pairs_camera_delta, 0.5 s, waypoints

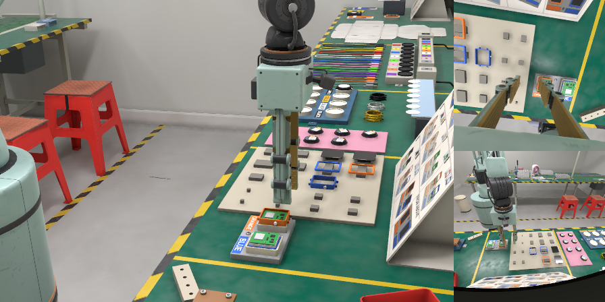R 113 63 1168, 4 93 37, -28 36 -89, 56. Camera 1371, -4 -93 -37

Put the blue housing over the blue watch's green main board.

position x=+70 y=-34 z=+117 rotation rx=+0.4 ry=-0.1 rz=-0.1
